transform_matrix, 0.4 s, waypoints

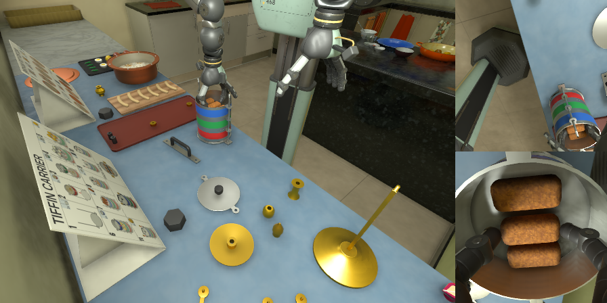R 424 -96 1006, -1 -1 -100, -99 17 0, 57, tips 0 -39 145, 23 94 135, 0 36 146, -23 94 136. L 449 244 1182, -1 0 -100, 83 -56 0, 126, tips 0 85 139, 23 -84 140, 0 -84 140, -23 -84 140. Base. Camera 1028 399 1456, -61 -43 -67, -59 81 2
right matrix: -0.170 -0.985 -0.005 0.424 -0.985 0.170 -0.006 -0.096 0.007 0.004 -1.000 1.006; gripper: 0.057; thumb: 0.000 -0.039 0.145; index: 0.023 0.094 0.135; middle: 0.000 0.036 0.146; ring: -0.023 0.094 0.136
left matrix: 0.557 0.831 -0.005 0.449 0.831 -0.557 -0.003 0.244 -0.005 -0.003 -1.000 1.182; gripper: 0.126; thumb: 0.000 0.085 0.139; index: 0.023 -0.084 0.140; middle: 0.000 -0.084 0.140; ring: -0.023 -0.084 0.140
base: 0.000 0.000 0.000

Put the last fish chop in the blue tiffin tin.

right matrix: -0.170 -0.985 -0.005 0.424 -0.985 0.170 -0.006 -0.097 0.007 0.004 -1.000 1.005; gripper: 0.064; thumb: 0.000 -0.042 0.145; index: 0.023 0.095 0.134; middle: 0.000 0.039 0.146; ring: -0.023 0.095 0.135
left matrix: 0.557 0.831 -0.004 0.449 0.831 -0.557 -0.003 0.244 -0.005 -0.002 -1.000 1.182; thumb: 0.000 0.086 0.138; index: 0.023 -0.085 0.140
